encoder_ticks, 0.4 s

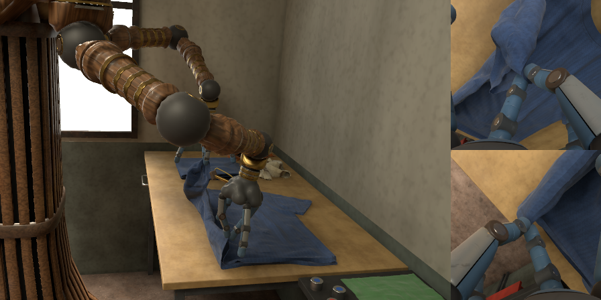R joints 65 77 -113 113 79 -82 49, 502 -325 914, -24 0 -97, 97 4 -24, 0, tips 0 -5 179, 116 0 177, -2 10 184, -116 0 177. L joints 44 96 -117 125 79 -65 -8, 521 165 994, 0 0 -100, 0 100 0, 0, tips 0 11 182, 115 0 177, 0 -7 183, -116 0 177. Torso joints 455. Base. Camera 177 -1440 1484, 25 93 -26, 97 -24 7
2786,2928,757,3328,2952,1113,2601,0,0,-5,179,116,0,177,-2,10,184,-116,0,177,2553,3141,719,3475,2946,1312,1955,0,0,11,182,115,0,177,0,-7,183,-116,0,177,455,0,0,2048

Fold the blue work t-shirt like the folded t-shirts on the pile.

2758,2927,765,3281,2972,1110,2585,0,0,6,173,116,0,177,0,-11,173,-116,0,177,2536,3138,722,3415,2971,1318,1909,0,0,-5,173,116,0,176,0,12,173,-116,0,177,456,0,0,2048
